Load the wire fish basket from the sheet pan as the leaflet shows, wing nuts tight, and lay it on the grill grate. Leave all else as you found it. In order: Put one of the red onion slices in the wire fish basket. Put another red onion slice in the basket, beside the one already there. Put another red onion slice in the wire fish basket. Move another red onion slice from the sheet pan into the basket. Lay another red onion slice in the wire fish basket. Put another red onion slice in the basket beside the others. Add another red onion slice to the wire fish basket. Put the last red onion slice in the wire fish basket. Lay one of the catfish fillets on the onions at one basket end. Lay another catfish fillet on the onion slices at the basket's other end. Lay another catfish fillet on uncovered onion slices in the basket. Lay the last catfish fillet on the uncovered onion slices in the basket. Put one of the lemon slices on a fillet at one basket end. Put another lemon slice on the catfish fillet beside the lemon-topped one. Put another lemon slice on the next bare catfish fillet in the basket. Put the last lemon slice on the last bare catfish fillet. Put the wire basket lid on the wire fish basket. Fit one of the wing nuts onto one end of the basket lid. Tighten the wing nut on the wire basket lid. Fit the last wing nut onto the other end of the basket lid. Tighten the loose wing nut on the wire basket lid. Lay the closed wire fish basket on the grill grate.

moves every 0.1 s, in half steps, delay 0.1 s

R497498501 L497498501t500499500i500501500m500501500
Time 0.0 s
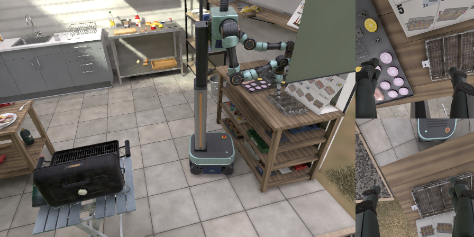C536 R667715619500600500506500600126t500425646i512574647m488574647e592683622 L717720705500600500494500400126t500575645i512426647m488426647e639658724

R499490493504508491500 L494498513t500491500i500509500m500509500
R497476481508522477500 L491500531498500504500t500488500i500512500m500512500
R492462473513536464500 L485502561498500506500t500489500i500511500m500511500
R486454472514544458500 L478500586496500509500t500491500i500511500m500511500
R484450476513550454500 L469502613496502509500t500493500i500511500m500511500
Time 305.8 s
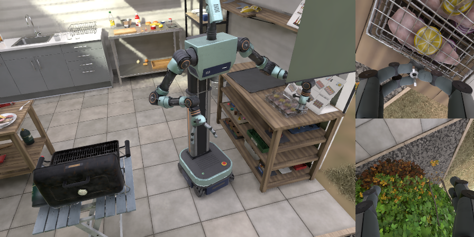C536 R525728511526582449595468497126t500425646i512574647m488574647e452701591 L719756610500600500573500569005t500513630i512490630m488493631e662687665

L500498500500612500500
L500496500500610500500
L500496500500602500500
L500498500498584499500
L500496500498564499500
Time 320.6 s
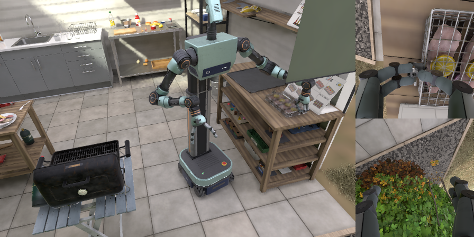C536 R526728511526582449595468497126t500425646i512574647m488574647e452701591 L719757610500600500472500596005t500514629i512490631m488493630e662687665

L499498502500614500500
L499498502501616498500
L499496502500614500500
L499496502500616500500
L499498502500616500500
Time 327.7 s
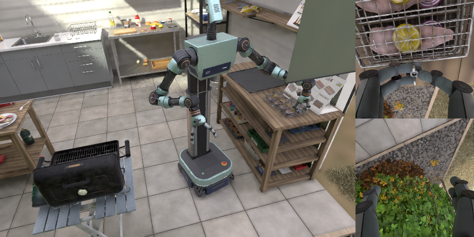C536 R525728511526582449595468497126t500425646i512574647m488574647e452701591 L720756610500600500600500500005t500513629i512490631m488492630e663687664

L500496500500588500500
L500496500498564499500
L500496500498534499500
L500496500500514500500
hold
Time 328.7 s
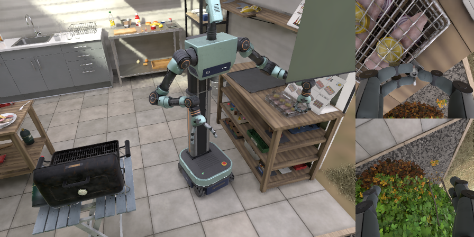C536 R525728511526582449595468497126t500425646i512574647m488574647e452701591 L720756610500600500585499447006t500514630i512490631m488492631e663687665

L499498502500470500500t500503500i500496500m500497500
L499498502500464500500t500505500i500495500m500496499
L497498501500450500500t500511500i500488500m500485500
L497498501500436500500t500512501i500487500m500483499
L497498501500416500500t500509501m500485500
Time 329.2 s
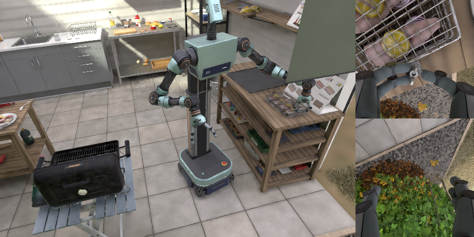C536 R526728511526582449595468497126t500425646i512574647m488574647e452701591 L720756610500600500598500479022t500522630i512482631m488482631e663687665

L499498502500398500500m500493500
L497498501500390500500t500501500i500497499m500499500
L497498503500388500500
L497498503498388499500t500499499
L498498504498388499500
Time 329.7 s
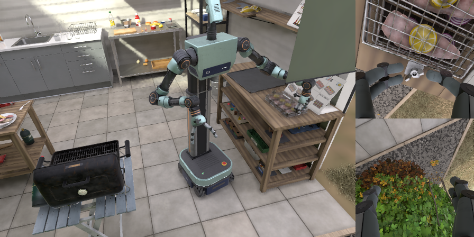C536 R526728511526582449595468497126t500425646i512574647m488574647e452701591 L720756610500600500583500556038t500528630i512474631m488473631e663687665

L497498501500386500500
L497498501500388500500
L497498501500386500500
L497496501500388500500
L497496501498388499500
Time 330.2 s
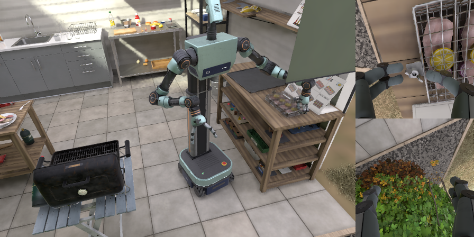C536 R525728511526582449595468497126t500425646i512574647m488574647e452701591 L719757610500600500498500600037t500527629i512473630m488473630e663687665

L497498501498388499500
L497498501500386500500
L496498500500388500500
L496498498500386500500
L498498499500386500500
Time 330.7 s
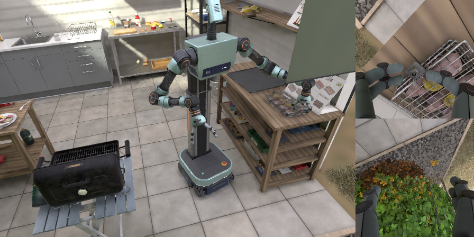C536 R525728511526582449595468497126t500425646i512574647m488574647e452701591 L719756610500600500410500544037t500527629i512473630m488473631e662687665

L498496499500386500500
L497498501498386499500
L499498502498388499500
L499498502500386500500
L500496500500386500500
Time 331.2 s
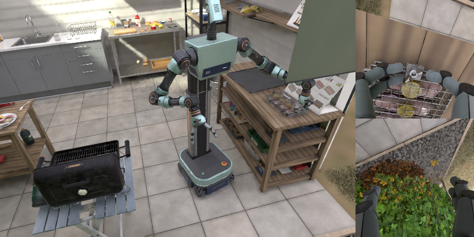C536 R526728511526582449595468497126t500425646i512574647m488574647e452701591 L719757610500600500409500457037t500527629i512473630m488473631e662687665

L498498499500388500500
L500498500500388500500
L500498500500388500500
L500496500500390500500
L499498502500394500500
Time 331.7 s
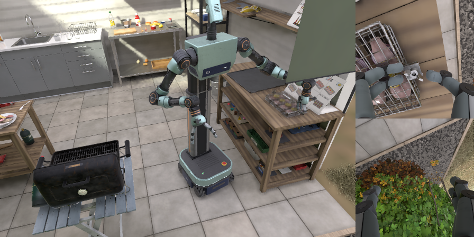C536 R526728511526582449595468497126t500425646i512574647m488574647e452701591 L720756610500600500496500400037t500527629i512473630m488473631e663687664

L499498502500412500500
L499498502501436498500
L497496501501466498500
hold
L497498501500498500500
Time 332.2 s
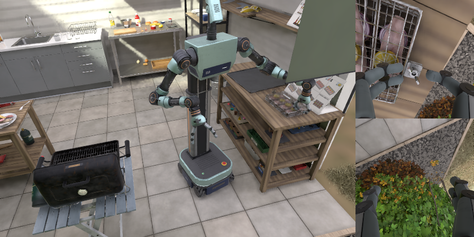C536 R526728511526582449595468497126t500425646i512574647m488574647e452701591 L720756610500600500552500414037t500527629i512473630m488473630e662687664

hold
Lt500496500i500504500m500504500
Li500505500m500505500
Lt500496500m500505500
L499496502t500497500i500505500m500505500
Li500505500m500505500
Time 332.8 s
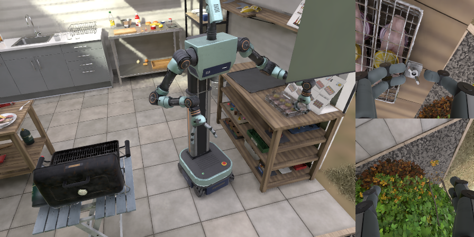C536 R526728511526582449595468497126t500425646i512574647m488574647e452701591 L719756610500600500552500414029t500524629i512478630m488478630e662687664

L499498502500502500500t500498500i500505500m500505500
L499498502t500497500i500505500m500505500
Lt500497500i500505500m500505500
Lt500496500i500499500m500505500
Lt500496500m500505500
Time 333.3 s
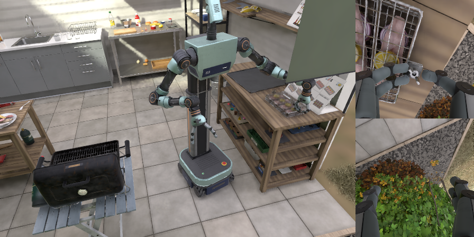C536 R525728511526582449595468497126t500425646i512574647m488574647e452701591 L720756610500600500551500414019t500520630i512483631m488485630e663687664

L500498500500504500500t500496500m500505500
L499498502500514500500t500496500m500505500
L497498501500530500500t500496500m500505500
L497498501500552500500t500496500m500499500
L497498501500574500500t500501500m500501500
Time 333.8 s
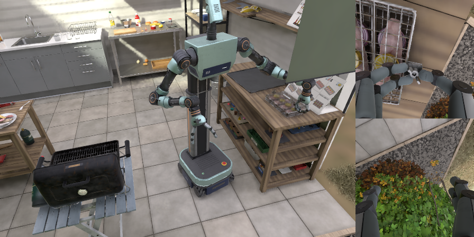C536 R525728511526582449595468497126t500425646i512574647m488574647e452701591 L720756610500600500542500409013t500515630i512480631m488490631e663687664

L497498501500594500500t500499498i500503499m500502499
L497498501500606500500t500497497i500505498m500504498
L497498501500608500500
L497498501500610500500i500506498
L497496501500610500500t500496498m500503499
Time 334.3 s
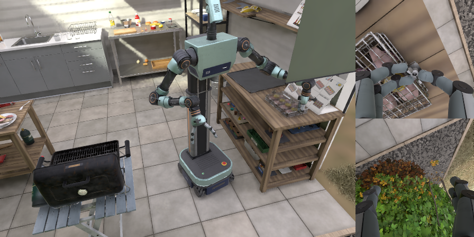C536 R526728511526582449595468497126t500425646i512574647m488574647e452701591 L719757610500600500455500411011t500514629i512480631m488491630e662687665

L497496501500610500500
L497496501500612500500
L497496501500612500500
L497496501500608500500t500495497i500506497m500503498
L497496503500604500500t500497498i500505498m500502499
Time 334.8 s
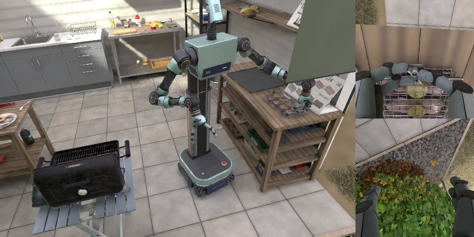C536 R526728511526582449595468497126t500425646i512574647m488574647e452701591 L719757610500600500403500477011t500514629i512481631m488492630e662687665

L497496503500584500500
L497496501500564500500
L497496501500534500500
hold
hold
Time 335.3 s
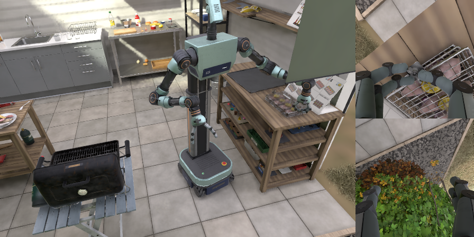C536 R526728511526582449595468497126t500425646i512574647m488574647e452701591 L719757610500600500409500542010t500514629i512481631m488492630e663687665

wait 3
L497496503
hold
hold
Lt500498500i500503499m500501500
Lt500500501i500501500m500501500
Lt500502500i500499500m500498500
Lt500503500i500497500m500497500
Lt500505500i500496500m500496500
L497496501t500508499i500492499m500489499
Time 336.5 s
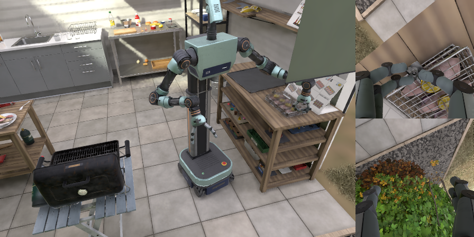C536 R526728511526582449595468497126t500425646i512574647m488574647e452701591 L719756610500600500409500542013t500515630i512479632m488491630e663687665

Lt500511501i500490499m500484500
Li500494499
Li500499500
Lt500502500i500503500
hold
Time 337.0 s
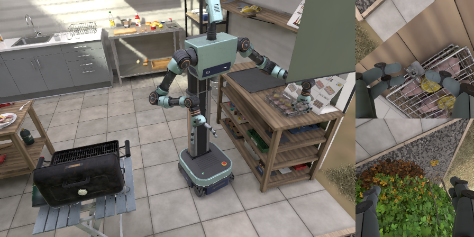C536 R525728511526582449595468497126t500425646i512574647m488574647e452701591 L719756610500600500409500542037t500527630i512470631m488476630e663687666

Lt500500499
L497498501500488500500
L497498501500464500500i500501500
L497498501500446500500
L498498499500444500500
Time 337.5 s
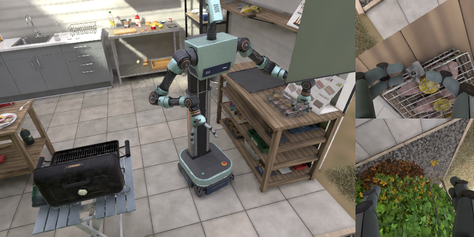C536 R525728511526582449595468497126t500425646i512574647m488574647e452701591 L719756610500600500405500532037t500528629i512473631m488474630e663687666

L498498499500458500500
L499498502500478500500
hold
hold
L497496501
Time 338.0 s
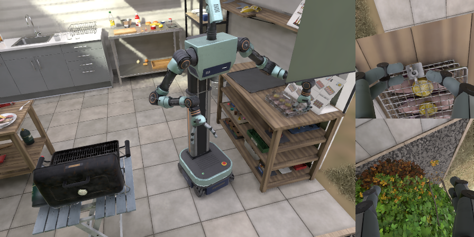C536 R526728511526582449595468497126t500425646i512574647m488574647e452701591 L719756610500600500400500502037t500528629i512473631m488474630e663687665

hold
hold
Lt500495500i500505500m500505500
hold
Li500505500
L500498500500502500500t500497500i500505500m500505500
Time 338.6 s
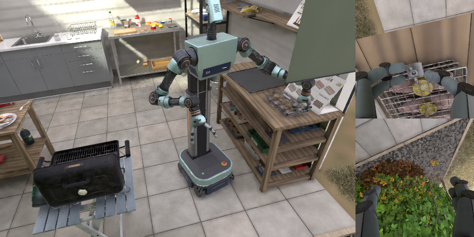C536 R525728511526582449595468497126t500425646i512574647m488574647e452701591 L719756610500600500400500502031t500525629i512476631m488477630e663687665

Li500505500m500505500
Lt500498500i500505500m500505500
L497498501t500497500i500505500m500505500
Lt500496500i500505500m500505500
Lt500496500i500505500m500505500
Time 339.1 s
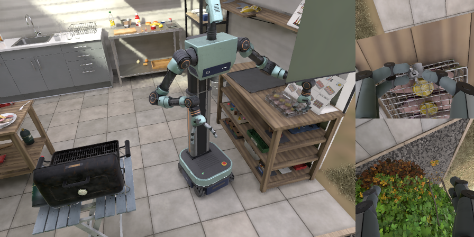C536 R526728511526582449595468497126t500425646i512574647m488574647e452701591 L719756610500600500400500503020t500521630i512484631m488484630e663687665

L497498501498504499500t500496500i500502500m500505500
L497498501498516499500t500496500i500499500m500505500
L497498501500530500500t500496500m500505500
L497498501501552498500t500496500m500505500
L497498501501574498500t500496500m500505500
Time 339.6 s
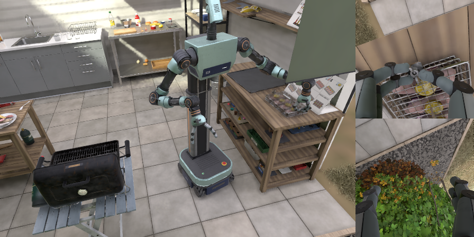C536 R526728511526582449595468497126t500425646i512574647m488574647e452701591 L719756610500600500402500518011t500515630i512484631m488491631e663687665

L497498501500592500500t500500499i500502499m500500499
L497498501500602500500t500496497i500507497m500503498
L497500501500606500500t500491493i500511494m500506495
L497502501500606500500t500488492i500513493m500509494
L497506501500604500500i500512494m500507496
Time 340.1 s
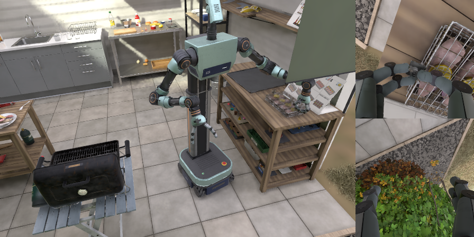C536 R526728511526582449595468497126t500425646i512574647m488574647e452701591 L720757610500600500447500585006t500512628i512484630m488495629e663687666

L497508501500606500500t500489494i500512495
L497508501501606498500m500506498
L497508501500606500500
L497508501502602501500i500513494
L497508503502598501500
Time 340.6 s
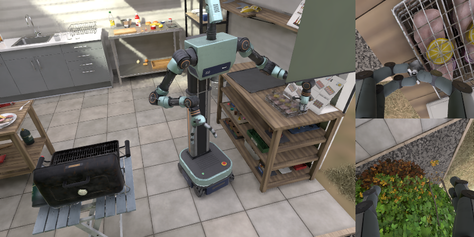C536 R525728511526582449595468497126t500425646i512574647m488574647e452701591 L720757610500600499534500594005t500512628i512483631m488497628e663687665

L497506503500584500500i500516493m500502500
L497506503500562500500i500515493m500500501
L497506503500536500500
hold
hold
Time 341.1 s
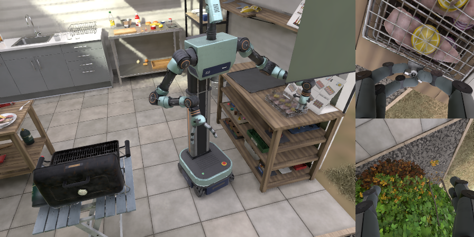C536 R525728511526582449595468497126t500425646i512574647m488574647e452701591 L720757610500600500577500564005t500513628i512481631m488499626e662687664

L497506503i500516492m500499502
L497506503500506500500
L497506503500524500500
L497506503500542500500m500498503
L497506503502550501500
L497506503502546501500
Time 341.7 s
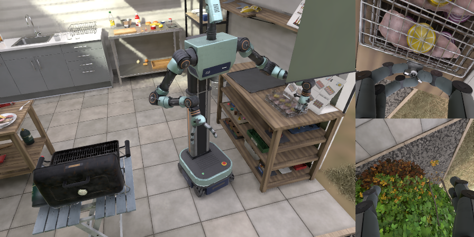C536 R525728511526582449595468497126t500425646i512574647m488574647e452701591 L720757610500600499587500550006t500513628i512481631m488499626e662687665

L497506503502530501500
Lt500488493i500517491m500497504
Li500516494m500503499
L497506503500506500500
hold
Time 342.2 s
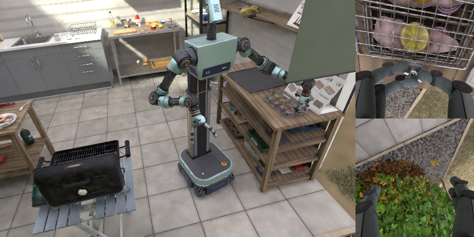C536 R525728511527582449595468497126t500425646i512574647m488574647e452701591 L720757610500600500593500537006t500513628i512480631m488499626e662687664

hold
L497506501502524501500
L496506500502540501500
L496506500500534500500
hold
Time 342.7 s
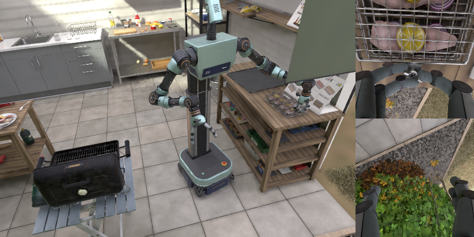C536 R525728511526582449595468497126t500425646i512574647m488574647e452701591 L720757610500600500597500525005t500513629i512481631m488500625e662687664

hold
L495500502502494501500i500515494
L495496502502482501500t500494496i500511495m500496502
L497494501500486500500t500504500i500502498m500489504
Lt500511501i500496499m500477505
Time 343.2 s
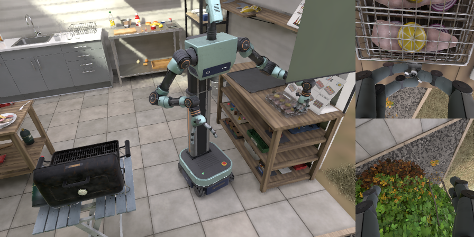C536 R526728511526582449595468497126t500425646i512574647m488574647e452701591 L720757610500600500596500529005t500513629i512481632m488499625e662687664

Lt500513502i500495499m500477506
Lt500513501i500496498m500476505
Lt500506500m500488501
L499496502t500501499m500497500
L499486502i500500501
